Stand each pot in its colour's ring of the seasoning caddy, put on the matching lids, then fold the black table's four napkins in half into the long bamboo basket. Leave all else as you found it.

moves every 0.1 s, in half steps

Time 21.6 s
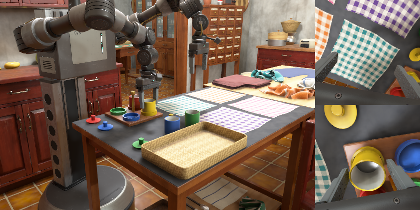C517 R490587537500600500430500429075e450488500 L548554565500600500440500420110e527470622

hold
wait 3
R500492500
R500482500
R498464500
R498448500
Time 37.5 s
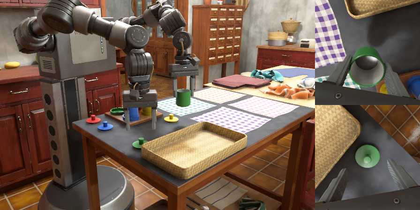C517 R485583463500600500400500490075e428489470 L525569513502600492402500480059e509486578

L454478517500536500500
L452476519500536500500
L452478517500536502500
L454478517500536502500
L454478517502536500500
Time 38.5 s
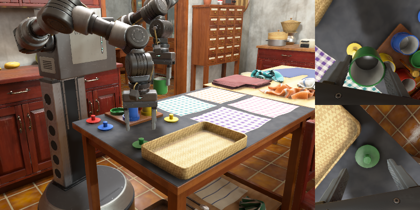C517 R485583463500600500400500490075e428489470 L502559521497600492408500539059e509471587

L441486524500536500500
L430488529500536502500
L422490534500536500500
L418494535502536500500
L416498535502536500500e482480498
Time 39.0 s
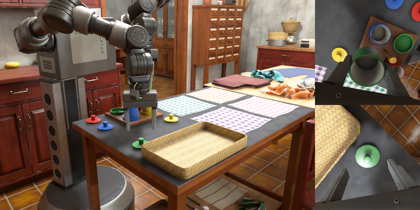C517 R485583463500600500400500490075e428489470 L483556528495600493426501568059e507465589

L414498535500536502500e480480496
L413500537500536502500
L415498537500536502500
L419502537502536500500
L430518531502530500500
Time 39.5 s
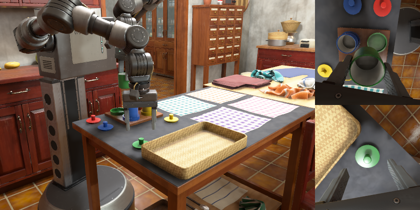C517 R485583463500600500400500490075e428489470 L464556536493600495449500586059e502462587

L445540522500522500500
L470566513500512500500e494536465
L489582505e502550464
L500580500e505554468
L500568500e507550475
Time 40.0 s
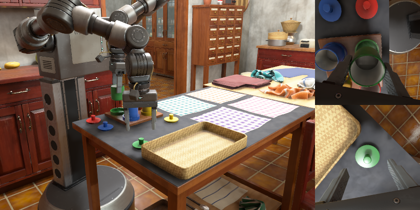C517 R485583463500600500400500490075e428489470 L455572540492600497461500592059e500471578

L500546500e504534482
L500528502e503520490
L502512500e502508496
Le500504498
L500500500
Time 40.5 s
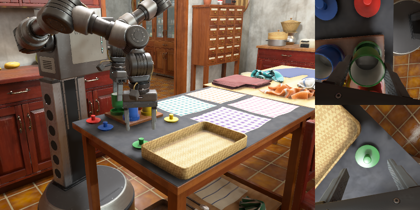C517 R485583463500600500400500490075e428489470 L455579540492600497461500592059e501476576

hold
hold
L498504500
L496508500500500502500
L496512502
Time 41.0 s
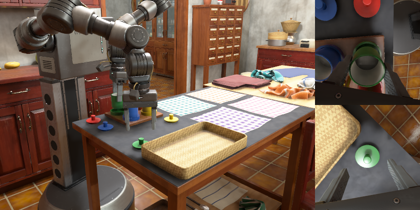C517 R485583463500600500400500490075e428489470 L454580540492600497461500592059e501477575

L496514502
L498516502
L498516500
L500516500
L500516500
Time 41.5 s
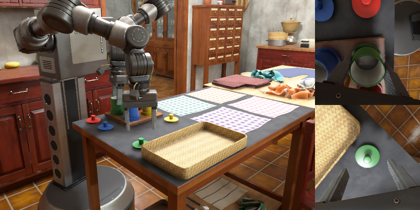C517 R485583463500600500400500490075e428489470 L454583540491600497460500592059e501481574

L500516500
L500512500
L500506500
hold
L500500502
hold
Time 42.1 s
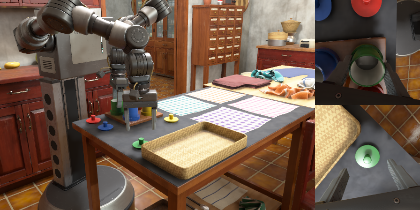C517 R485583463500600500400500490075e428489470 L454586540492600497461500592059e501483573

hold
L500500500500500500516
hold
hold
hold
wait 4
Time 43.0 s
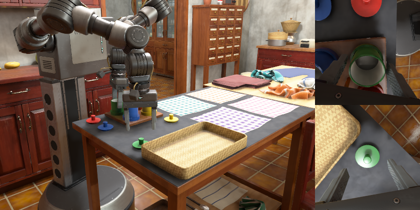C517 R485583463500600500400500490075e428489470 L454586540492600496461500592075e501483573

L500492500
L500480500
L500460500e495464513
L500442500
L500424502
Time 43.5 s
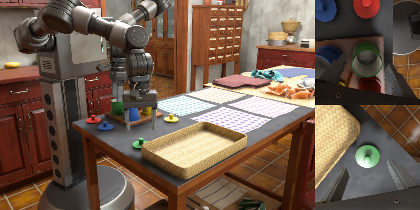C517 R485583463500600500400500490075e428489470 L454578540492600496461500592075e501477575

L504416500
L527424493500498498500
L552440486500494498500
L575466478502488498500e517476532
L589486476502486496500
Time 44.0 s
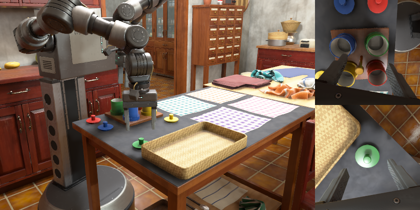C517 R485583463500600500400500490075e428489470 L465563537493600497456500590075e503466584

L594498472502486496500
L596500472502486496500
L594504472502486496500
L593510474500484496500
L591516474500484496500
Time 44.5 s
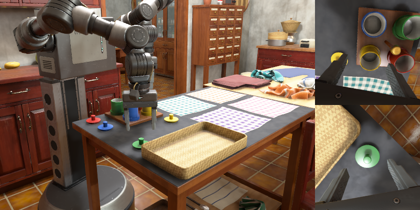C517 R485583463500600500400500490075e428489470 L486563531496600498446499584075e508468587

L594520472502482496500e505520490
L592522472503482494500
L587524473503484494500
L577538476500486496500
L564554481500488496500
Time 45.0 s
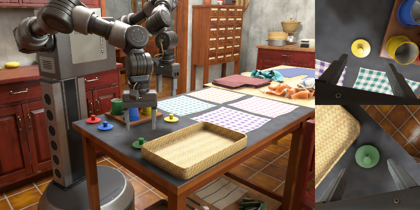C517 R485583463500600500400500490075e428489470 L511571524499600500433500575075e509475584

L540564488
L515562494
L500548498
L498530500
L500514502
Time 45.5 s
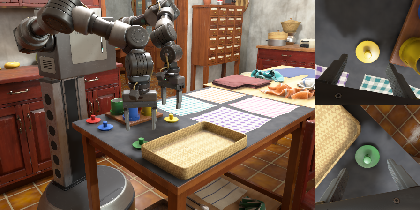C517 R485583463500600500400500490075e428489470 L514583523500600500432500573075e511485580

L500504502500498500500
hold
hold
hold
R498508500500500500465 L498508500500500500465
R498518500 L498518500
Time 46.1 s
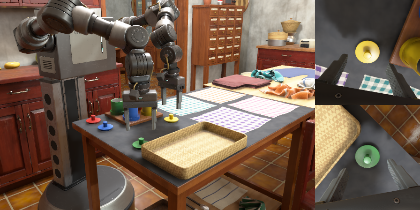C517 R485583463500600500400500490075e428489470 L514583523500600500432500573075e511486580

R498530498500502500500 L500530498
R500538498 L500540496
R500546498 L500546498
R500546500 L498546500e507540495
R498536500 L500536502
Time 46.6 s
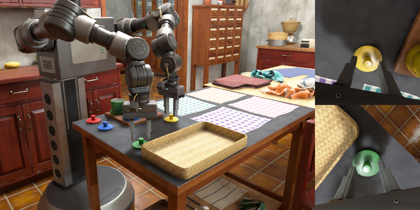C517 R485594462500600500400500491040e429496469 L514593523500600500432500573040e511494578

R500524500 L500526502
hold
R500504502
hold
L500500500
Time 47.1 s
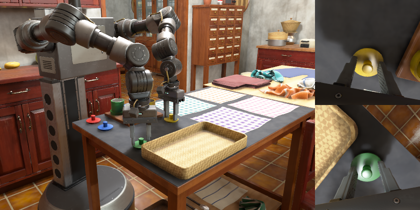C517 R485597462500600500400500491040e429498469 L514597523500600500432500573040e512497578

hold
R500500500500500500460 L500500500500500500460
hold
hold
hold
hold
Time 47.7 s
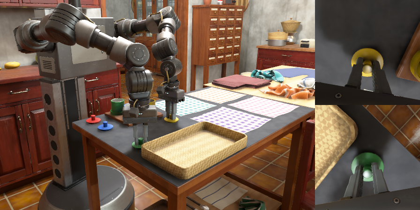C517 R485597462500600500400500491018e429498469 L514597523500600500432500573018e512497578

hold
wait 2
L500494500
L500484500
L500466500
L500452500
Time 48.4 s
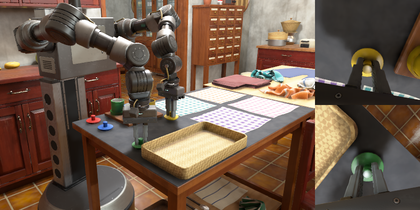C517 R485597462500600500400500491017e429498469 L514592523500600500432500573018e512495578

L500434500
L498422500
L496414504
L489416507
L474426517e493440523
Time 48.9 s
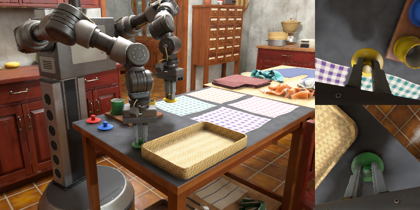C517 R485597462500600500400500491017e429498469 L512572524500600500431501573018e511482582

L455442529
L437462539
L431480545
L427492546
L431496543
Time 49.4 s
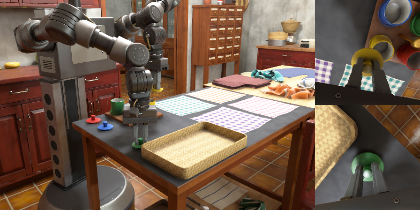C517 R485597462500600500400500491017e429498469 L496565534501600500432501573018e512473589

L446512532e503498506
L463526522e504510498
L483530510e505516494
L494522503e505514494
L500512500e502506498
